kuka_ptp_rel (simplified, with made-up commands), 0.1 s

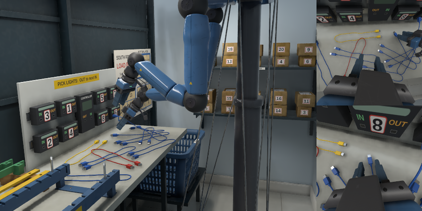R joints -5 4 82 18 -50 -28, 585 -121 58, 58 28 -77, 44 -90 0, 34. L joints -11 -7 133 2 -96 -3, 453 134 244, 48 -13 -87, -27 -96 0, 34. Torso joints 801. Base. Camera -189 1410 495, 33 -93 -19, -94 -33 -3

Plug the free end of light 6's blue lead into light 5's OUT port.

R: PTP_REL {A1 -0.33, A2 1.48, A3 -3.90, A4 0.40, A5 2.37, A6 -0.57}
L: PTP_REL {A1 0.02, A2 0.09, A3 -0.12, A4 0.02, A5 0.00, A6 -0.01}
